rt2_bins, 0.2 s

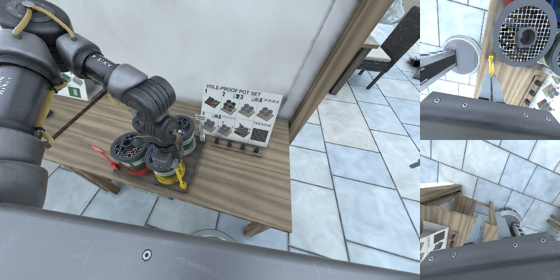R 410 -579 341, 0 0 -100, -91 -42 0, 26. L 366 177 254, -1 0 -100, 99 -14 -1, 1. Base. Camera 123 10 752, 60 9 -80, 14 -99 0

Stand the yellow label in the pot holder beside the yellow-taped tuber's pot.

0 128 128 128 128 128 128 196 129 127 116 127 128 128 255 128 128 128
